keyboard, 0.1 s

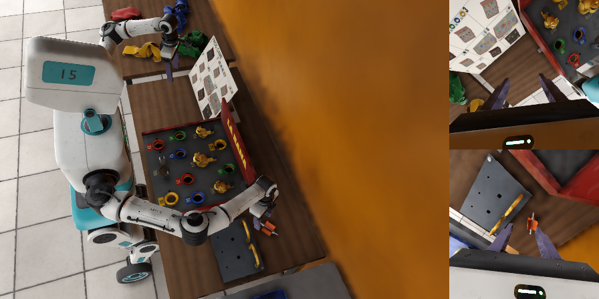R 232 1266 506, 10 99 -9, 64 1 77, 62. L -173 1072 1139, 0 100 0, -22 0 -98, 80. Base. Camera 1400, 5 83 56, 100 -6 0

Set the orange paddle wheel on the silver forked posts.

R> d12 f16 w2 q1
